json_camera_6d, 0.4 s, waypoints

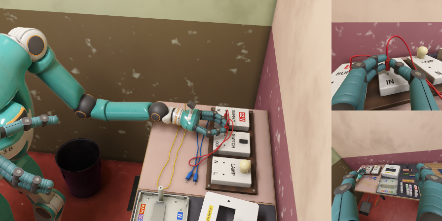R -225 78 720, 93 15 34, 9 79 -60, 126, tips 0 -75 146, 12 74 147, -12 74 147. L 197 57 1300, 95 22 -23, -32 70 -64, 5, tips 0 13 145, 12 -8 146, -12 -9 147. Base. Camera 998, 0 -73 -68
{"right": {"position": [-0.225, 0.078, 0.720], "rotation": [0.362, -0.589, -0.723, 0.095, 0.795, -0.599], "gripper": 0.126, "thumb": [0.000, -0.075, 0.146], "index": [0.012, 0.074, 0.147], "middle": [-0.012, 0.074, 0.147]}, "left": {"position": [0.197, 0.057, 1.300], "rotation": [-0.019, -0.675, -0.737, -0.316, 0.704, -0.636], "gripper": 0.005, "thumb": [0.000, 0.013, 0.145], "index": [0.012, -0.008, 0.146], "middle": [-0.012, -0.009, 0.147]}, "base": [0.000, 0.000, 0.000]}

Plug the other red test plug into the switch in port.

{"right": {"position": [-0.225, 0.078, 0.720], "rotation": [0.362, -0.589, -0.723, 0.095, 0.795, -0.599], "gripper": 0.126, "thumb": [0.000, -0.075, 0.146], "index": [0.012, 0.074, 0.147], "middle": [-0.012, 0.074, 0.147]}, "left": {"position": [0.197, 0.061, 1.304], "rotation": [-0.018, -0.682, -0.731, -0.317, 0.698, -0.643], "gripper": 0.000, "thumb": [0.000, 0.000, 0.139], "index": [0.012, 0.001, 0.142], "middle": [-0.012, 0.001, 0.143]}, "base": [0.000, 0.000, 0.000]}
